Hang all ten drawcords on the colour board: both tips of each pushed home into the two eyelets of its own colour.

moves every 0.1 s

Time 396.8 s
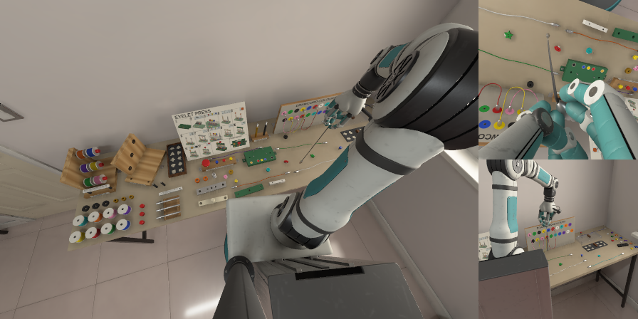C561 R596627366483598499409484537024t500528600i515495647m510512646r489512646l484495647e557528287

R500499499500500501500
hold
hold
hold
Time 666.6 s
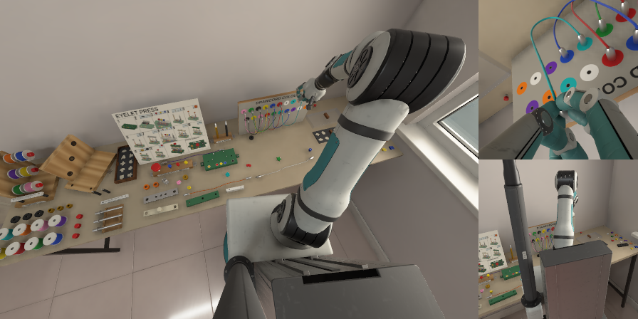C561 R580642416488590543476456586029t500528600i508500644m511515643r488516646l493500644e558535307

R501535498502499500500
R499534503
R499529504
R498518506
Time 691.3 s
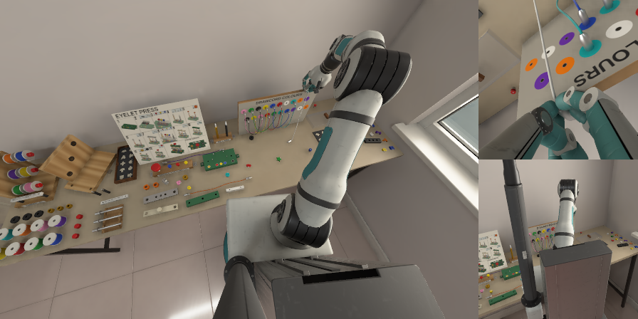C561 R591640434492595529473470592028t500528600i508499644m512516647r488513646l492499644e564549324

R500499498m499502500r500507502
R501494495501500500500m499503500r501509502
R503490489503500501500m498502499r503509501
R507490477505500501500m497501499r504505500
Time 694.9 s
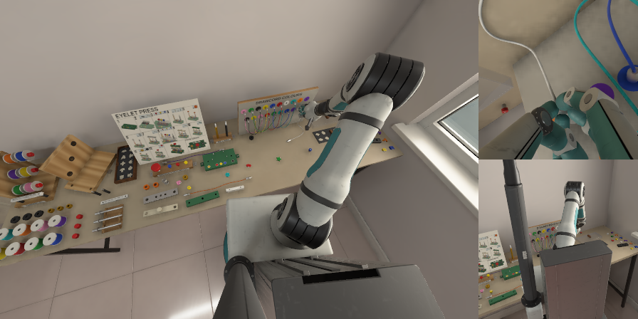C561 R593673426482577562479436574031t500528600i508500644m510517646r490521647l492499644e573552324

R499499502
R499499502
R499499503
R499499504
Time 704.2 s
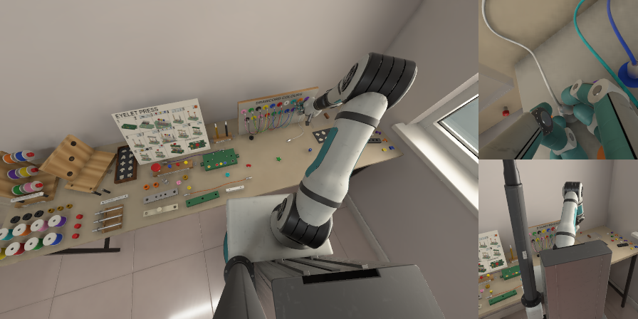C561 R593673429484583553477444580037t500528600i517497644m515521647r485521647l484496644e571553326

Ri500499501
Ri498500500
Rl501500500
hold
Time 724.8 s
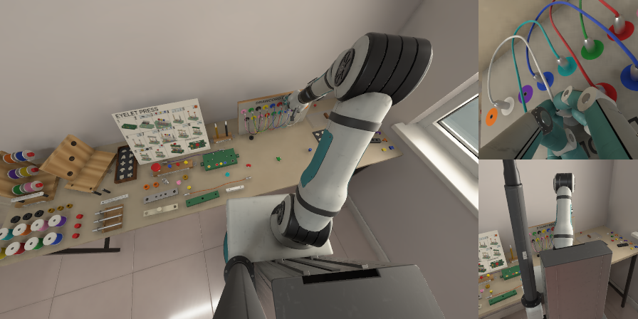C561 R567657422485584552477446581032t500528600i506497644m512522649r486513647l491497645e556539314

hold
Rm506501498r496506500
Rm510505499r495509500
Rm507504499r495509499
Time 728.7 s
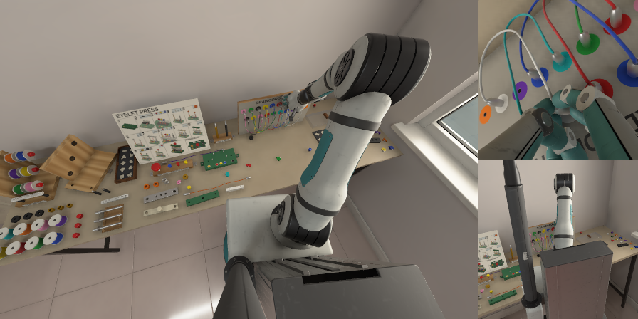C561 R566657425484581557477441578031t500528600i506495644m514515644r483515646l491495645e557540316

Rm504525506r496514504
R498499510
R500498503498500499500
R502497496496500499500
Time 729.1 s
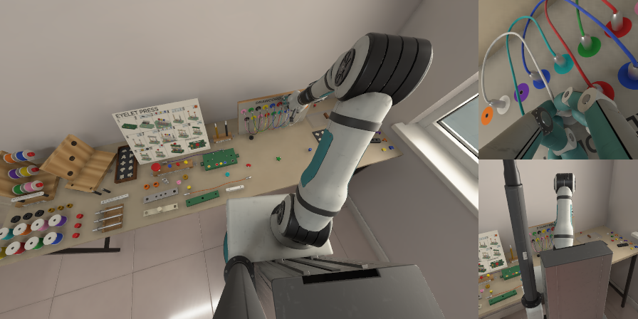C561 R567657423484582555477442578037t500528600i506499644m513521646r482521648l491499645e557539315

R502496496m503503502r499497499
Rm505500502r500491497
R501497500499501499500m506498503r501485495l521502486
Rm506498503r501495498
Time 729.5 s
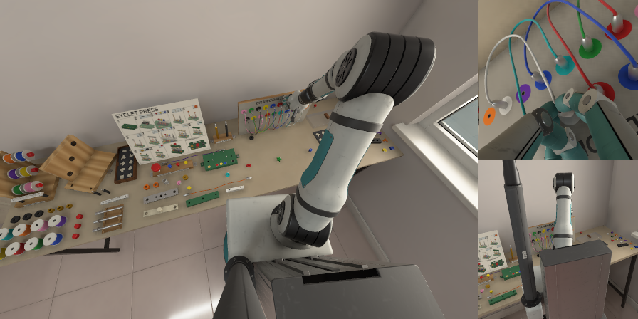C561 R567657421485583553477444580036t500528600i506500644m518521648r481512645l491500645e557539313

R501497499r501502501
Ri502499499m498500499r503509501l502499497
Ri509497501m496501498r503508501l491497501
Ri509497501m496501498
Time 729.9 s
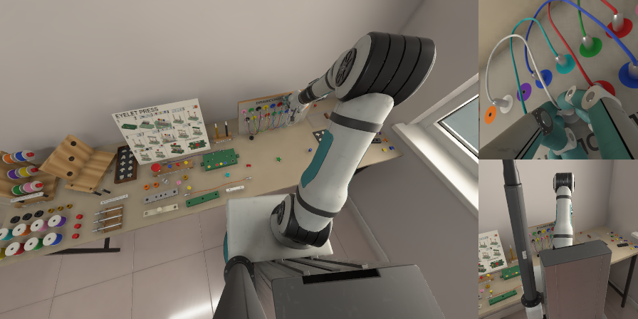C561 R568656422485583554477444580037t500528600i511499644m517521648r485520646l488498645e557538313

Ri509497500l490498500
Ri505497501m499501499l495498500
Ri502498502l500498501
Ri499499502
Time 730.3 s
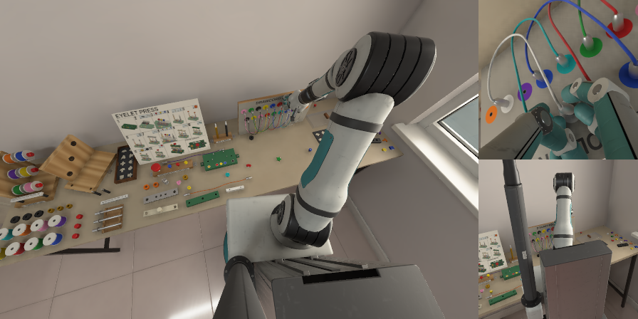C561 R568656422485583553477445580037t500528600i517496646m516521647r485521647l482496646e557538313

hold
Rl502500500
Ri499499501
hold
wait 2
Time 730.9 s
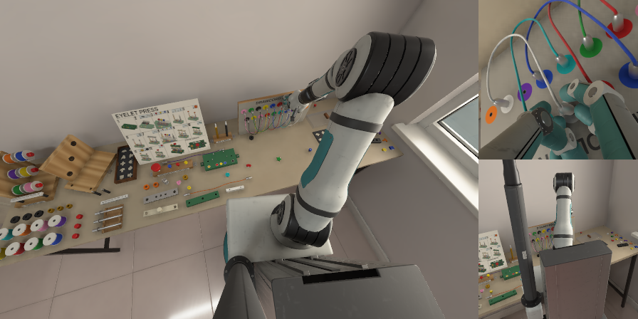C561 R568656422485583553477445580038t500528600i515495647m516521647r485521647l484495646e557538313

R503494488
R503488478
R491484472499504499500
R477486471496509499500
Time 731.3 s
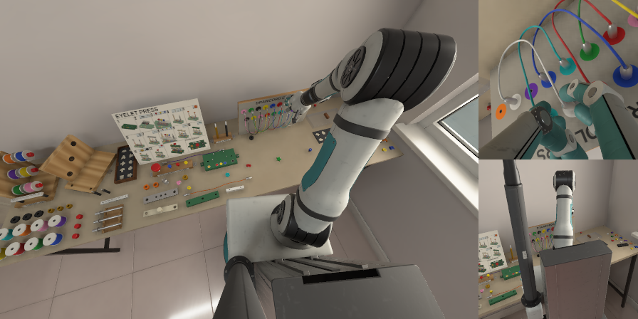C561 R567652414487584553479445581038t500528600i515495647m516522647r485521647l484495646e554534305

R471491479496510499500
R472496489496509499500
R473498493496509499500
R474497493496509499500
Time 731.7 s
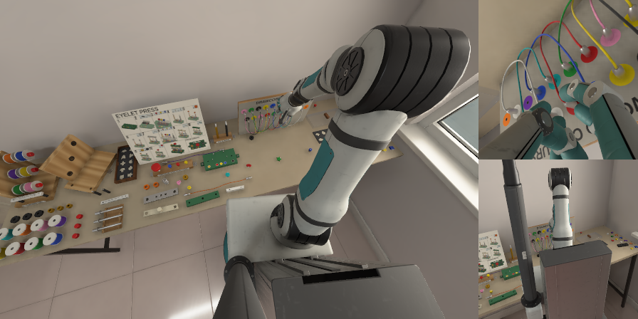C561 R555650407496587549490450586038t500528600i515495647m516522647r485521647l485495646e548531299

R473496491496508499500
R473496489496508499500
R473496489495509499500
R471495488495510498500
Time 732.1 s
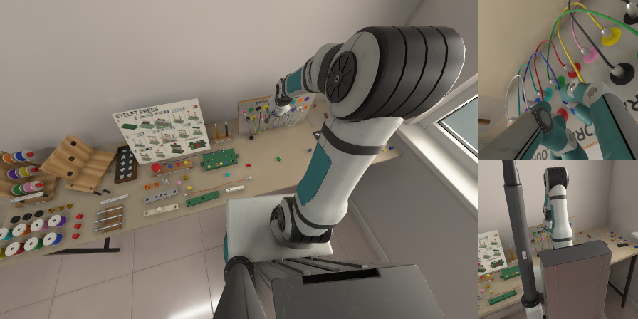C561 R543649403504590544500456590038t500528600i515495647m516522647r485521647l485495646e543529296

R463492482493512497500
R456490476491513497500
R453490473490514497500
R453494474489515498500
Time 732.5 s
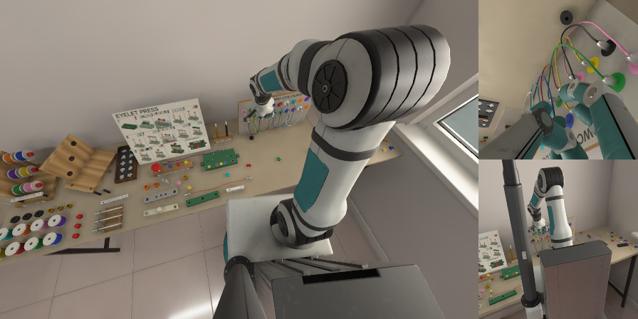C561 R525645394516594531515467593038t500528600i515495647m516522647r485521647l485495646e537529293

R453504476489517499500
R453514480490518500500
R455523485491518502500
R457529488492518503500
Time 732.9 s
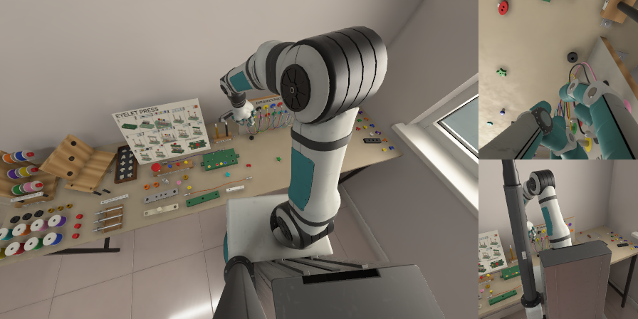C561 R505651384523597512539480590038t500528600i515495647m516522647r485521647l485495646e528533301

R460533491493518503500
R461536493495517504500
R464538494496517505500
R466537496497516505500
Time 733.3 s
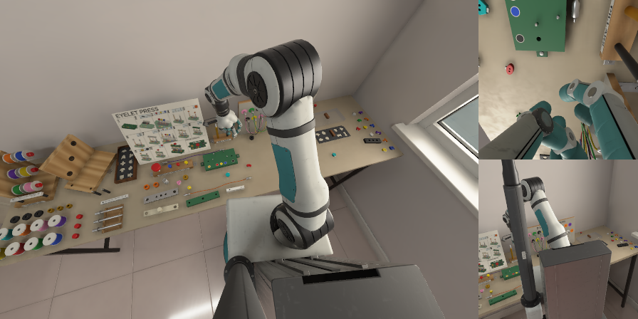C561 R487667380519598497562490578038t500528600i515495647m516522647r485521647l485495646e517543313

R470534497498514504500
R475529497498512503500
R481522497499510503500
R487515498499507503500
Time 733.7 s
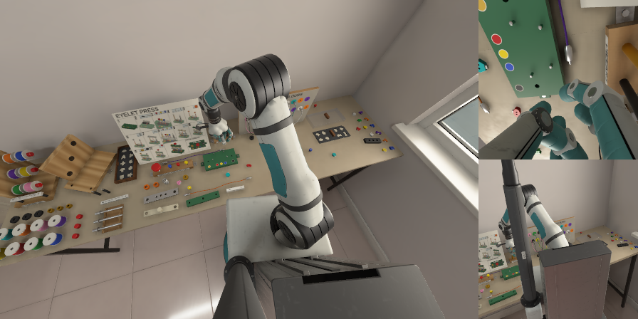C561 R475680379514599491576495565038t500528600i515495647m516522647r485521647l485495646e510552320

R494507499
R499502499500501501500
R501499499
hold
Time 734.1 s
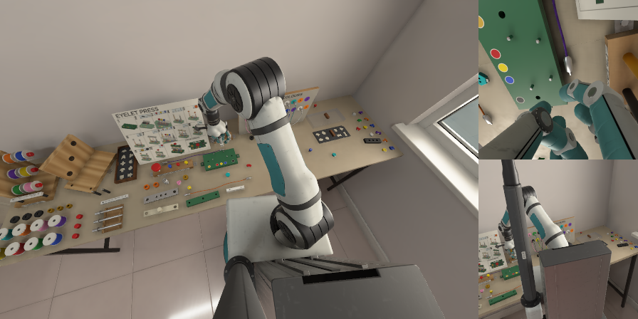C561 R473682379512599490578496562038t500528600i515495647m516522647r485521647l485495646e508553321

hold
hold
R502499499
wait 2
Rm498498500r501499500l498499501
Ri482506490m494492500r506492500l491497500
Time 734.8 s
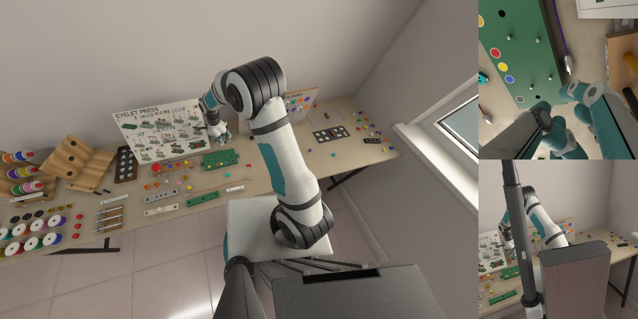C561 R474682379512599490578496562037t500528600i515495647m515521647r485520647l484495647e509553321

Ri481506488m494492500
Ri482506487l491497499
Ri483506485l489496500
Ri485505484l488496501
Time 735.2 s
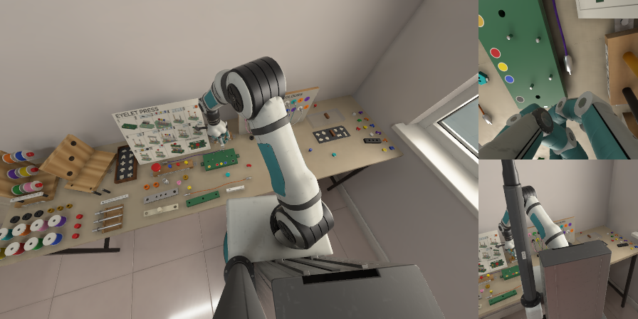C561 R474682379512599490578496562025t500528600i491503630m510514647r490513647l472491646e509553321

Ri486505484l489496501
Ri491503487
Ri494502489
Ri495501490
Ri496501490
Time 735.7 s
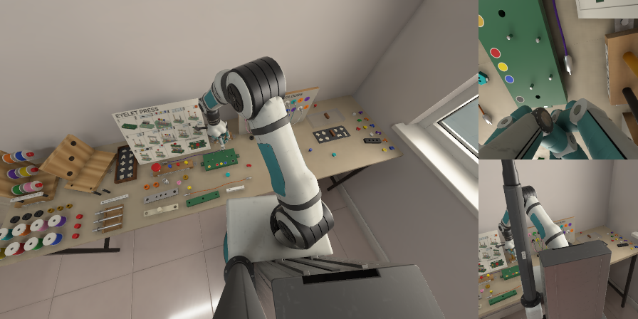C561 R474682379512599490578496562025t500529597i483506617m510513647r491513647l463488647e509553321

Ri496501490
Ri496501489
Ri495501489l510503500
Ri495501489l509503502
Ri495501488l518506494
Rl520506491
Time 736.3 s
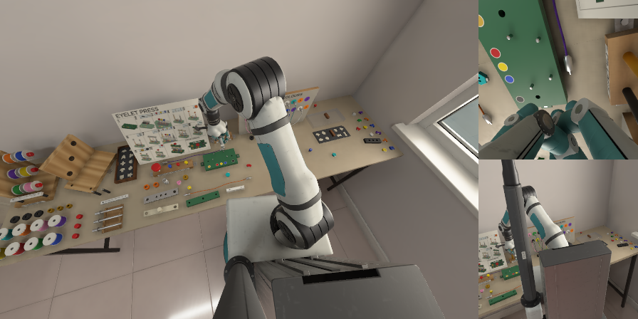C561 R474682379512599490578496562025t500530596i483507614m510513647r491513647l473491647e509553321

Rl519506490
Ri496500489l518506489
Ri496500489l517506487
Ri496500489l516505486
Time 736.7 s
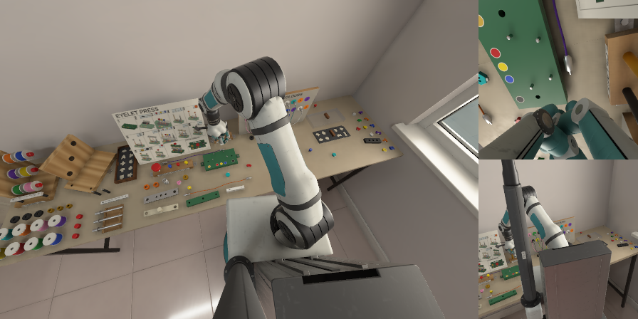C561 R474682379512599490578496562025t500530595i483507612m510513647r491513647l496499633e509553321

Ri496500488l514505485
Rl513504484
Rl513504484
Rl513504484
Ri496499488
R501500500l513503484
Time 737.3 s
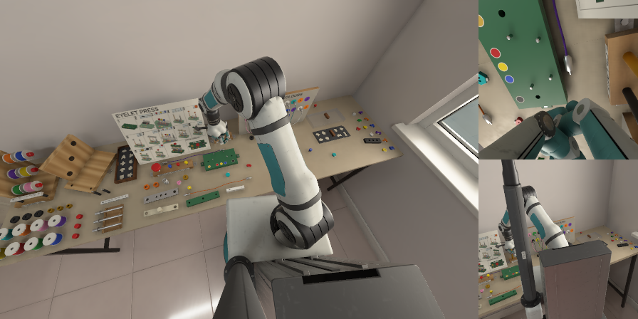C561 R474682379512599490578496562026t500531592i483508610m510513647r491513647l502502628e509553321

R498509500499501499500i496499488l513503484
R495519500497502498500l513503484
R493525501496502497500i496499488l513503484
R493526501496502497500
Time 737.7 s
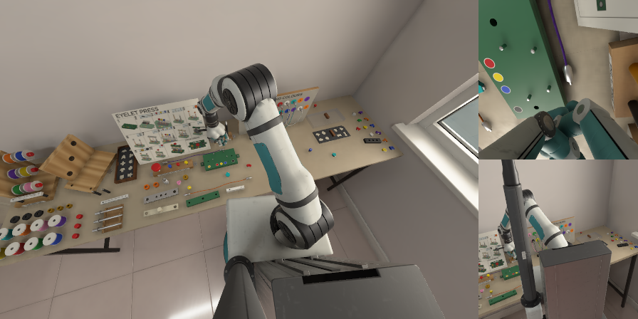C561 R471690379515598486580496561026t500531591i483508608m510513647r491513647l503502628e505560325

R495525500
R497524500499501499500
R500519500
R502513500
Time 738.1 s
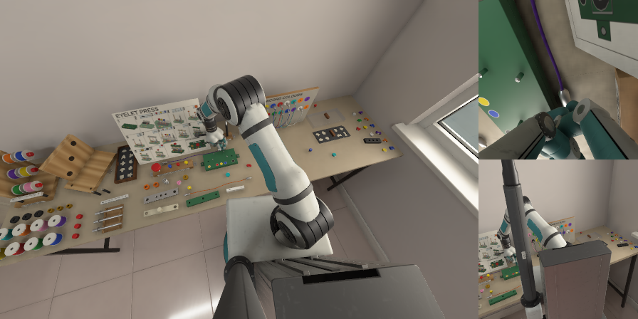C561 R470700379518597483580496559026t500531591i483508608m510513647r491513647l503502628e501569330

R507506501
R513501502
R517500503m498500500r502503501l513503484
R518499503m496500500r503504501
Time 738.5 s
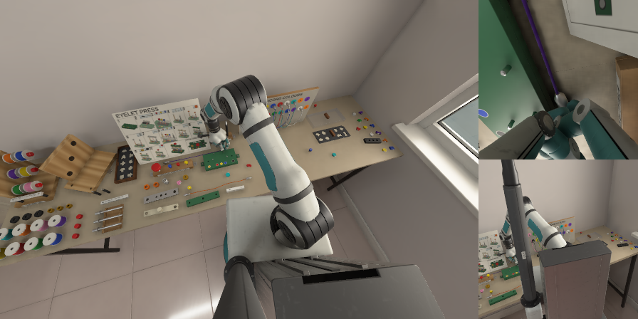C561 R474702381517597483580496559027t500531591i483508608m511513647r489512647l504502627e503569331

R518499504i496499488m495499499r504505500
R518499504i496499488m493499498r505505499
R518499503m492499497r506503498
R518499503
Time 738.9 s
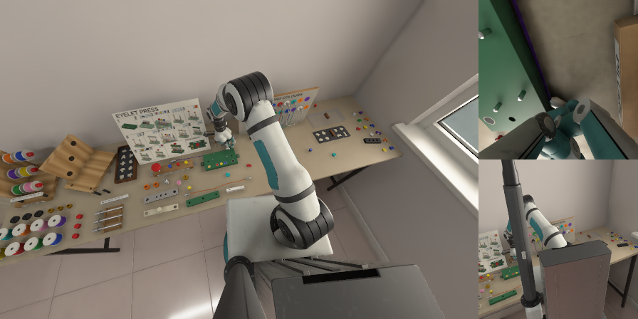C561 R482702383517597483580496559029t500531590i483508608m510512647r490518648l504503627e507567332

R518499504
R518499504
R518500503
R518499503m504501501r497495500l513503483
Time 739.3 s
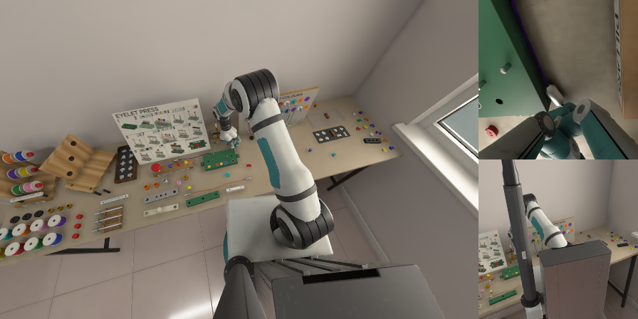C561 R489702385517597483580496559026t500531591i483508607m505512645r493518647l504503627e510566334

R518499504
R517499504
R516499503m502501501
R514497502
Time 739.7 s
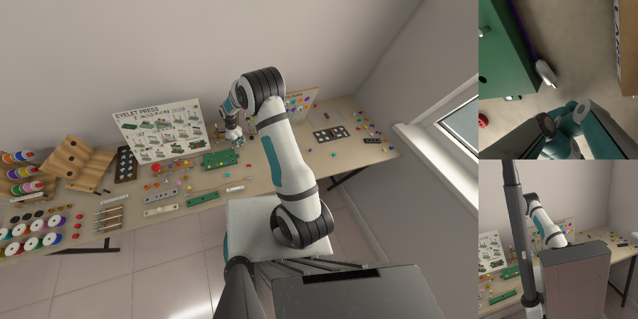C561 R496702387517597483581496559026t500531590i483508607m509513646r490514647l505503627e514565335

R509487501
R503475501501500501500
R501467504506501505500
R502466507511502509500
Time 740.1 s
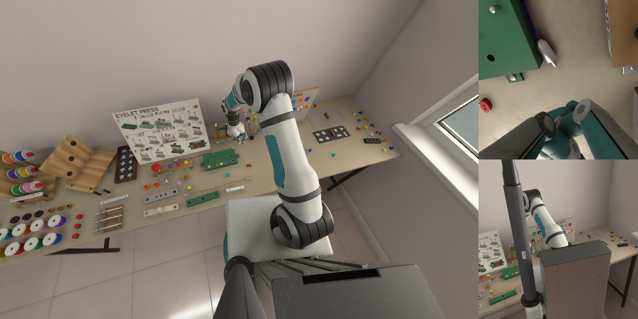C561 R498693388514598487581497559027t500531591i483508607m509513647r490514647l505503627e518558331

R502471509512502510500
R502479508511502508500
R501489505506501505500
R501496501502501502500
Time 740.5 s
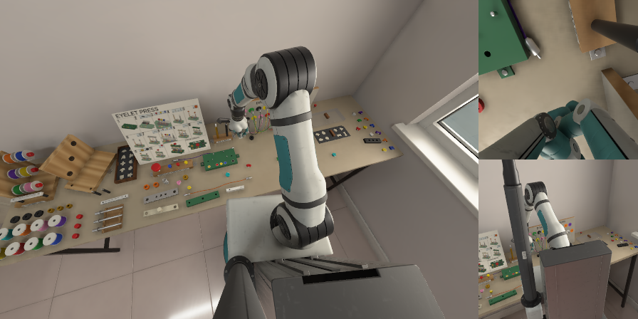C561 R498684392502600501583498556027t500531589i483508607m509513647r490514647l505503627e523549324

hold
hold
Rm506508500r494508500l502499503
Rl484494513
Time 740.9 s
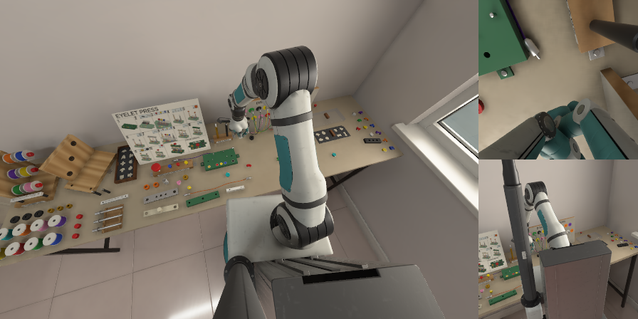C561 R498684392502600501583498556032t500531591i483508608m512516646r488516646l505502630e523549324

hold
Rl485495509
Rl485495506
Rl485495505
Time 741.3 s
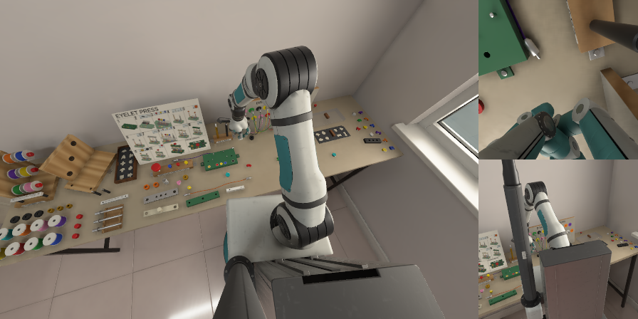C561 R498684392502600501583498556039t500531591i483507609m515521647r484521647l485495641e523549324

Ri496500488l485495505
Rl485495504
Rl485495503
hold
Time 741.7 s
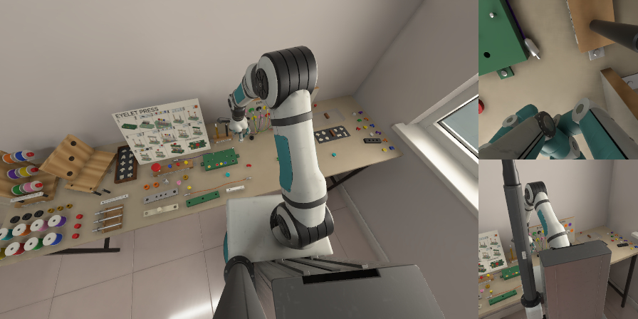C561 R498684392502600501583498556040t500531592i483507609m515521647r484521647l468490646e523549324

hold
hold
Ri502498509l510503500
Ri507496514l509503502
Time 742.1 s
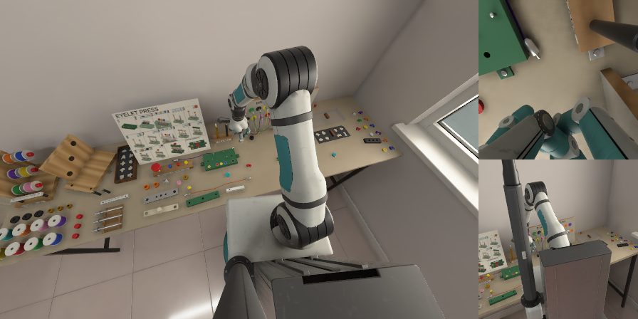C561 R498684392502600501583498556039t500530595i484506614m515521647r484521647l468490647e523549324

Ri512495517l509503502
Ri514495516l509503501
Ri515495515l512504499
Ri515495513l511504498
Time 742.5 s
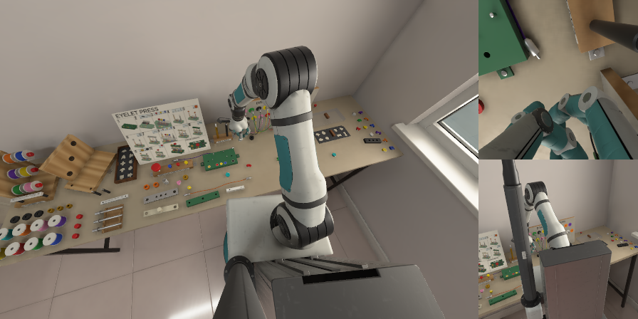C561 R498684392502600501583498556038t500528600i500500633m515521647r484521647l479493648e523549324

Ri513496510
Ri510497508
Ri507498506
Ri506498505
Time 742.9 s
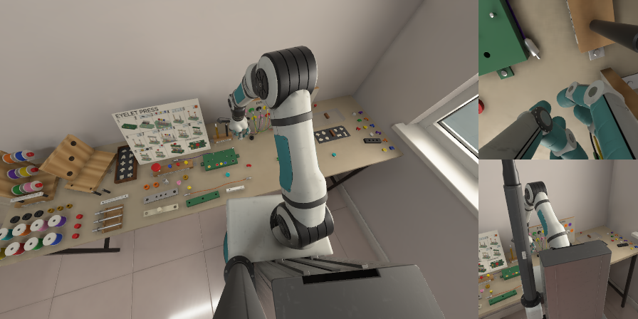C561 R498684392502600501583498556038t500528600i512496643m515521647r484521647l484495647e523549324

Ri504499504
hold
Ri490504498m494492500r506492500l491497499
Ri481506488l491497500
Ri481506487m494492500r506492500l491497499
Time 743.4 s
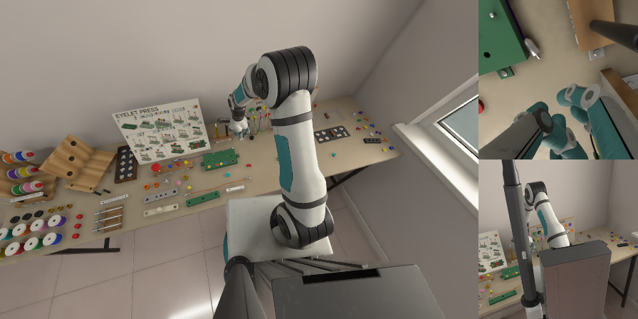C561 R498684392502600501583498556030t500528600i507498643m512517647r488517647l479494646e523549324

Ri482506486m495493500r505493500l489496500
Ri484505485l488496501
Ri485505484l489496501
Ri490503486
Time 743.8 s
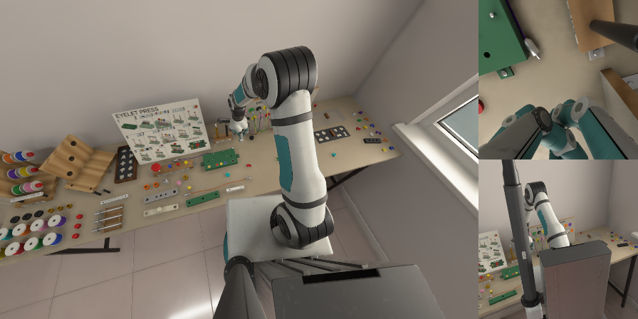C561 R498684392502600501583498556020t500528600i485505625m507510647r492511647l467489647e523549324

Ri494502489r501499499
Ri496501491
Ri496501490m500500499
Ri496501490l499500500
Ri496501490
Ri496501489
Ri496500489l510503500
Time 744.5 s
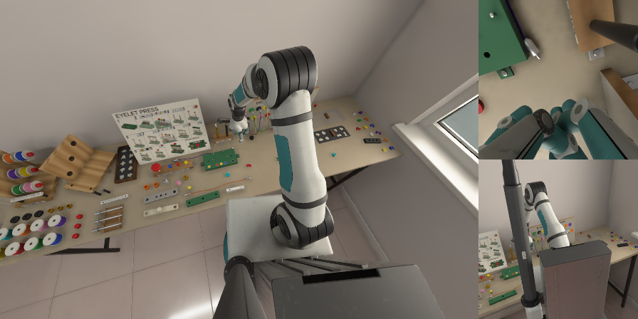C561 R498684392502600501583498556020t500529596i483507615m508510647r493510647l463488647e523549324

Ri496500489l509503502
Ri496500489l519506493
Ri496500489l520506491
Ri496500488l519506490
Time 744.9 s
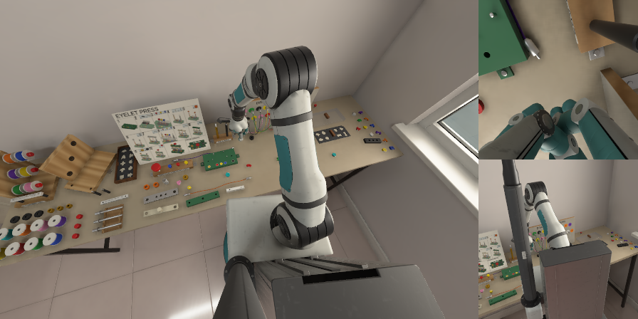C561 R498684392502600501583498556020t500530595i483507613m508510647r493510647l481494643e523549324

Ri496500488l518506488
Rl517505487
Rl516505486
Ri496500488l514505485
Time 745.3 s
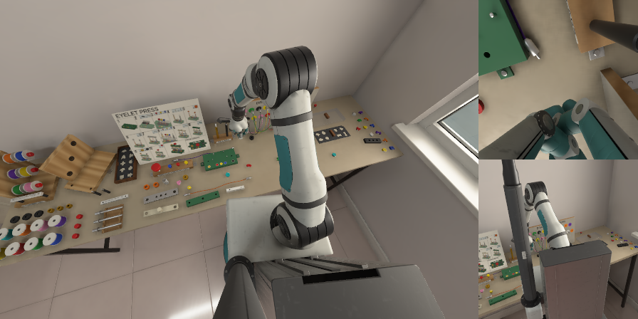C561 R498684392502600501583498556021t500530594i483507611m508510647r493510647l500500630e523549324

Rl513505484
Ri496499488l513504484
Rl513504484
Ri496499488
R500500498500499500500l513503484
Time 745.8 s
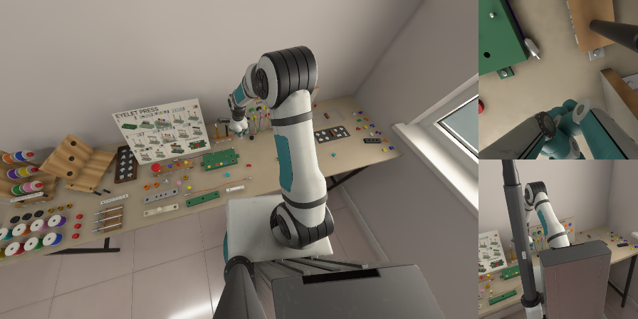C561 R498684392502600501583498556021t500531591i483508609m508510647r493510647l503502628e523549324

R498505491500495500500l513503484
R496511483501491499500
R495515479501488499500
R495517477501487499500
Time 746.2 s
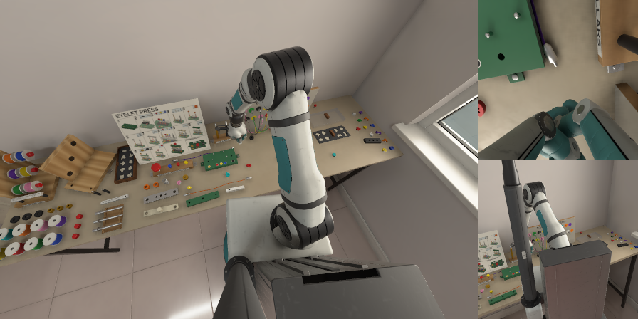C561 R496690385503600502574497567021t500531591i483508608m508510647r493510647l503502628e521549323

R495518477501487499500
R495519479501487500500l513503484
R497520485501489500500
R498520492501493500500i496499488
